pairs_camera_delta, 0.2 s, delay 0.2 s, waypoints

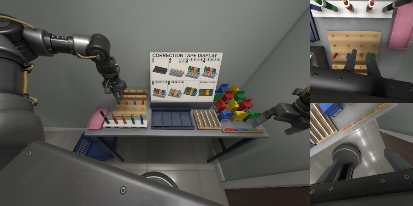R 478 102 422, 0 65 76, 96 21 -18, 110. L -211 -30 617, 1 66 76, -97 -17 15, 25. Camera 597, 0 -65 -76

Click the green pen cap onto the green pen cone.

R: position x=+0 y=+0 z=+0 rotation rx=+0.0 ry=+0.0 rz=+0.0 | L: position x=-32 y=-19 z=+43 rotation rx=+0.1 ry=-36.4 rz=-42.0
